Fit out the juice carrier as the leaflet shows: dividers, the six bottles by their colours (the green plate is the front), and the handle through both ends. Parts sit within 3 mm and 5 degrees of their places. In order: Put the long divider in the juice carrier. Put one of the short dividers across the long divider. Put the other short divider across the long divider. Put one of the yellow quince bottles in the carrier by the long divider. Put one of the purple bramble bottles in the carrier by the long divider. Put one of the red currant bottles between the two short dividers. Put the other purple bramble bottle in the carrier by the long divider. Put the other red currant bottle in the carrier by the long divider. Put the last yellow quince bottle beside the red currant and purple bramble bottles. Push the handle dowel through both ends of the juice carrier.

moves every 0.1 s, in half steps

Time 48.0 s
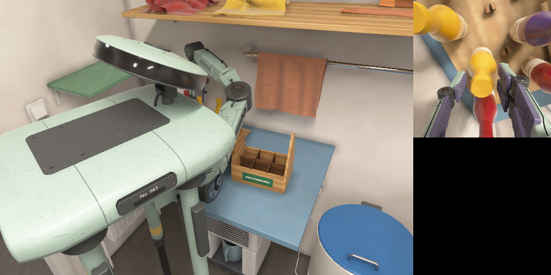C534 R483661575500600500418500443046e524622498

hold
R500500500502500501460
R500500500502500501460
R500500500500500500460
R500500500500500500462
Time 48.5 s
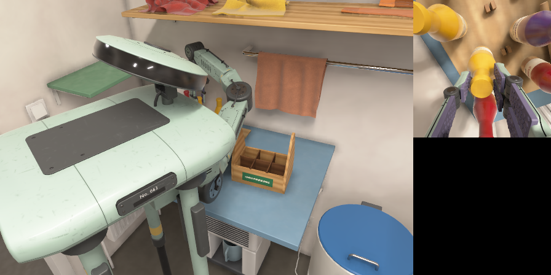C534 R483661575500600500418500443030e525623498

hold
R500500500
hold
hold
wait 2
R500488500
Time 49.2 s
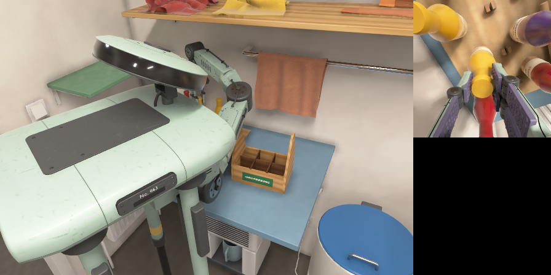C534 R483661575500600500418500443028e525623498

R500474500
R500462497500500500500
R502456491
R507460473
R518466451e541476468
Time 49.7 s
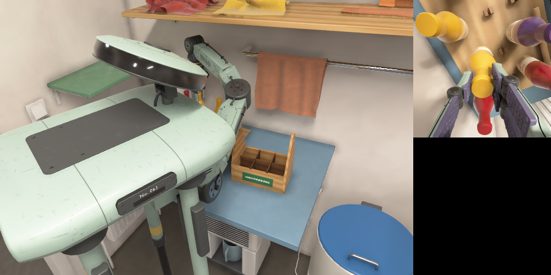C534 R483653573500600500418500443028e525619497

R530468428e563474452
R537464413e571474440
R546464407e572478432
R553466410e566480430
R561470416e564488430
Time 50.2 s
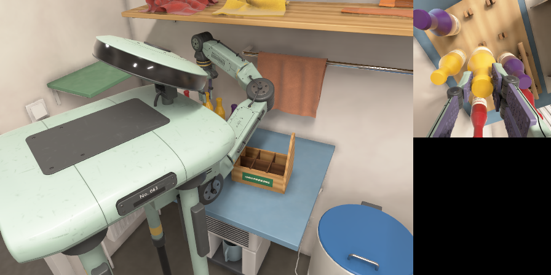C534 R494645551500600501418501443028e543613480

R571472420e562494426
R576476427e557500425
R584478430e554502423
R586480437e547506425
R588484441e543510428
